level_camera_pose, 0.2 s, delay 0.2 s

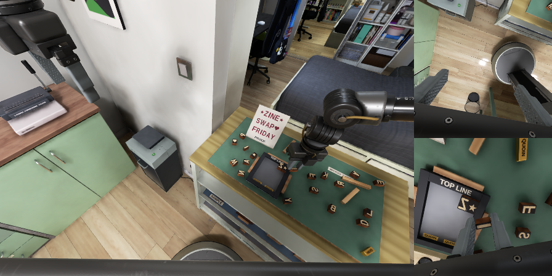R 341 559 322, 0 100 0, 100 0 -3, 25. L -266 182 286, 0 100 0, 85 0 -53, 110. Camera 631, 0 77 64, 100 0 0
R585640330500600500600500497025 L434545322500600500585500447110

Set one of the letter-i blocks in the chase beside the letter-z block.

R576640338500600500575500566013 L433545322
